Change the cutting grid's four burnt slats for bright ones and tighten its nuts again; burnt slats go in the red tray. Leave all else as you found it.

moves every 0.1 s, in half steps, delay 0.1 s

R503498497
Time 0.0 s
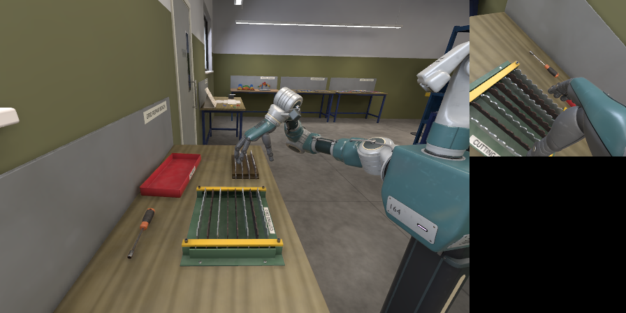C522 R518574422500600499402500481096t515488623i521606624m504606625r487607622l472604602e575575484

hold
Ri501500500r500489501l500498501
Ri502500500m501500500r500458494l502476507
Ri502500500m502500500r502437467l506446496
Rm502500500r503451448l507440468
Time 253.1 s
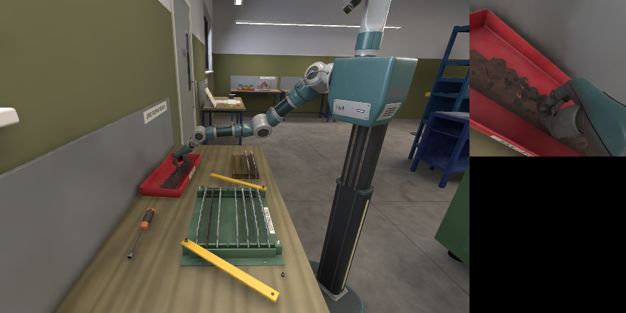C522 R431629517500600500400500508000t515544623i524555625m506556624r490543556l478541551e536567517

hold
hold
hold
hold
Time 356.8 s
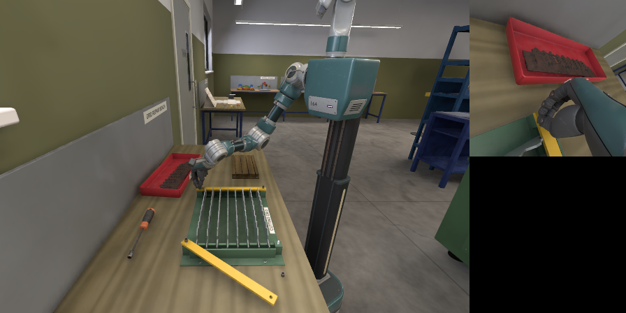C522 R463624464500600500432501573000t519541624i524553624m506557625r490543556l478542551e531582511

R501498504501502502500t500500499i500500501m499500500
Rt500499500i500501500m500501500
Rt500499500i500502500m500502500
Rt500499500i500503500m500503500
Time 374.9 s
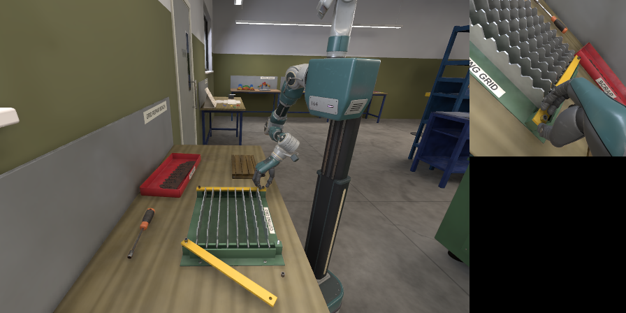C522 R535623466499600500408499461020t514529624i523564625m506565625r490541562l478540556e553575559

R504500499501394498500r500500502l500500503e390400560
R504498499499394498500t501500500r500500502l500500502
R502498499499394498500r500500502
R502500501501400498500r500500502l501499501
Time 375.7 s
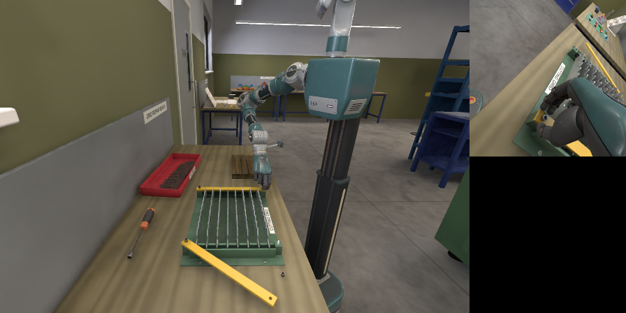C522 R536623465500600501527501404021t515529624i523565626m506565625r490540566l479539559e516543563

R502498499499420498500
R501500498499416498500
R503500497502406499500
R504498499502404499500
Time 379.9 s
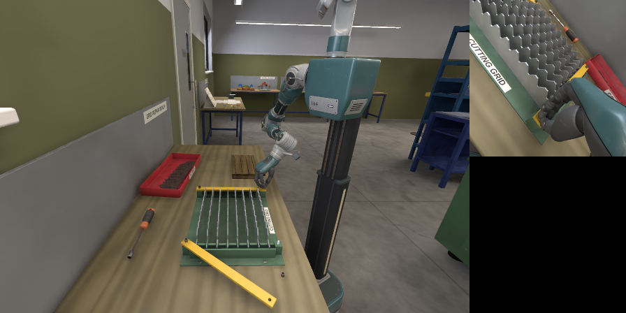C522 R536623466500600500407500464000t513539623i523547623m506556626r490543556l478542551e554575558

R499480498
R501482498t503509497i499500500
Rt502508498i499497499m499495498
Rt502508497i499496499
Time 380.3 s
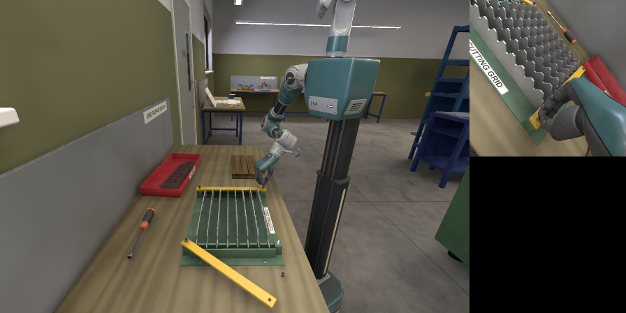C522 R535620466500600500407500464000t514542623i523549624m507551624r490543556l478542551e554575558

Rt502509497
Rm499495498
Rt502509497i499495499
Ri499496498
Rt502504498i499500499m500500498r500499502l500499501
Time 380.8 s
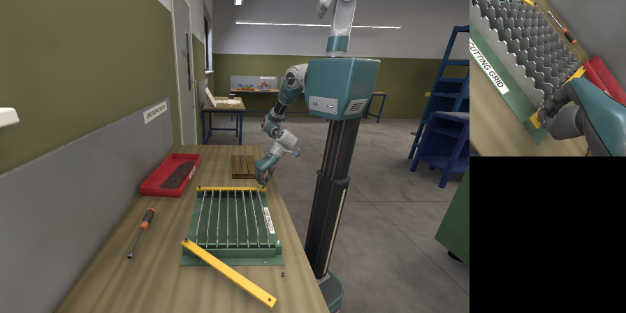C522 R535620466500600500407500464000t514542623i523548625m506550625r490543556l478542551e554575558

Rt501494500i501509500m500508500r500496504l500499503
Rt501487502i501515502m500513501r500498508l501497506
Ri501513501m500512501r500499507l501498507
R501498498
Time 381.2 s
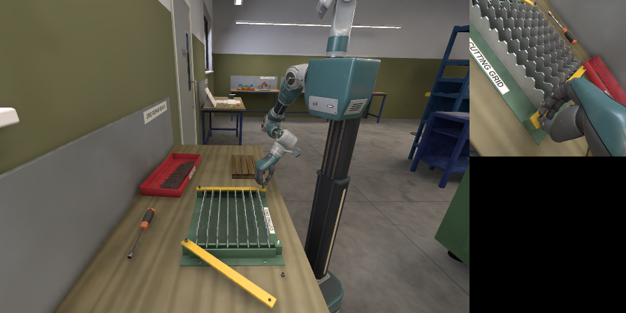C522 R535620466500600500407500464015t515532624i524562626m506562625r490540564l479539557e554575558

Rt500497500r500500502
Rr500500501
R502500499
R502506499
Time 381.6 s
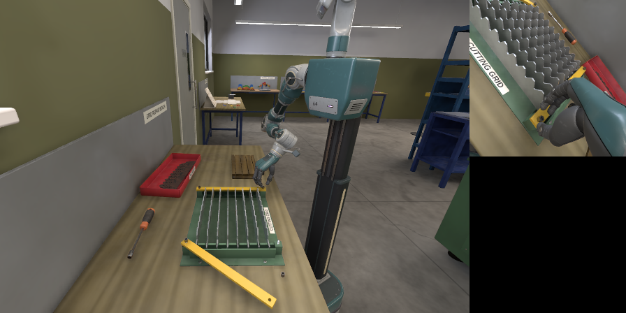C522 R535620466500600500407500464020t515529624i524564625m506565625r490540566l479539559e554575558

R500510500
R500512500
R500512500
R502508499
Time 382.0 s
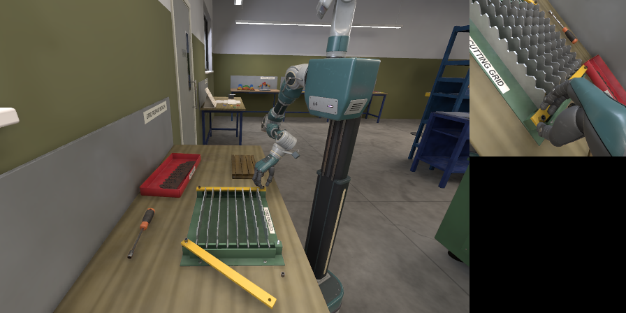C522 R535622466500600500407500464020t515529624i524564625m506565625r490540566l479539559e554575558

hold
hold
hold
R501486498500490500500
R501474498500474500500
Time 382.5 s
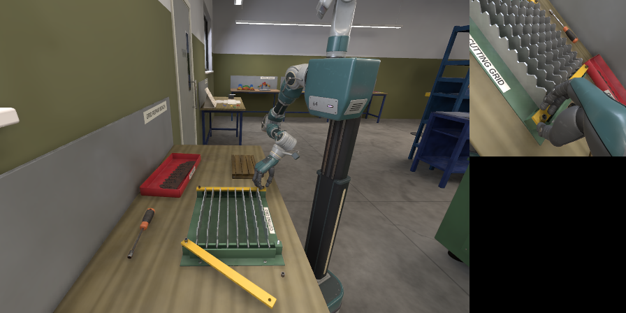C522 R535621466500600500409500459020t515529624i524564625m506565625r490540566l479539559e554575559

R502480499500448500500
R502494499501424498500
R500500500501412498500e408410542
R500500500499410498500
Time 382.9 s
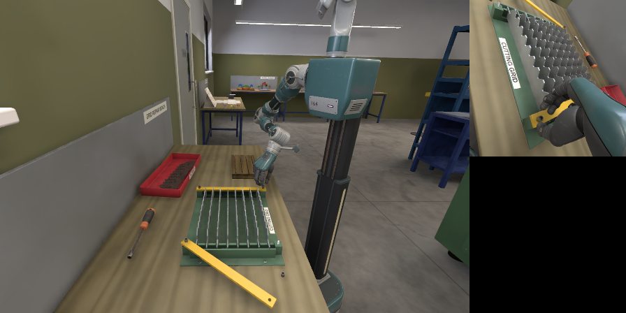C522 R536619466500600501439501421020t515529624i524564625m506565625r490540566l479539559e539561567

R500500500499410498500
R502500499499412498500
R502498499499414498500
R499498498499418498500
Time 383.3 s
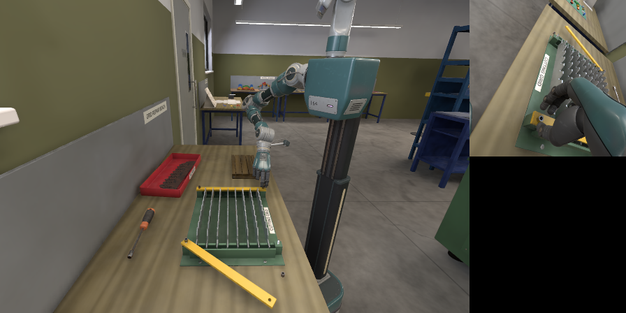C522 R536619466500600501500501400020t515529624i524564625m506565625r490540566l479539559e523547567

R499498498499420498500
R499500498499422498500
R502500499499418498500
R502500499500414500500
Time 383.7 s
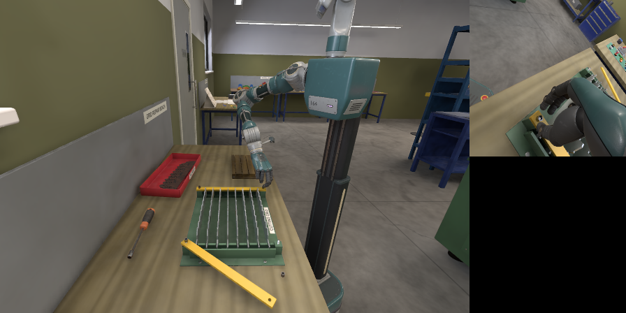C522 R536619466500600500563500423020t515529624i524564625m506565625r490540566l479539559e512541559

R503498497502410499500
R503498497501410498500
R503498497501430498500
R502500499500464500500
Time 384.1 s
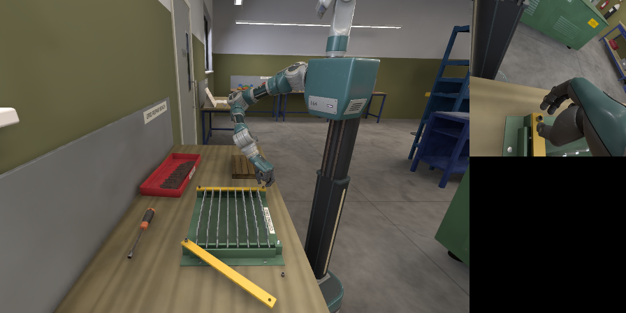C522 R536619465501600500594499465020t515529624i524564625m506565625r490540566l479539559e505543547

R502500501
hold
hold
hold
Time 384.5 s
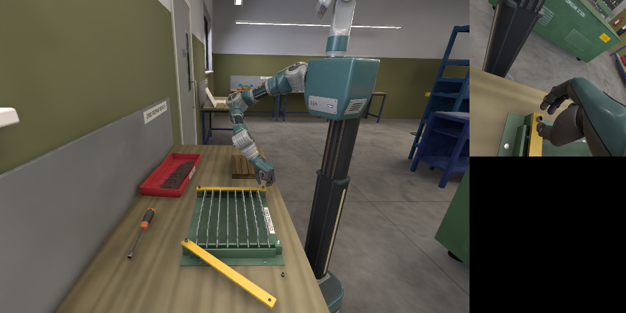C522 R536619466500600499595500470020t515529624i524564625m506565625r490540566l479539559e505543546

hold
Rt499496501i499506501m500496498
Rt500484503i498517503m499484486
Rt500472502i495532501m499480469
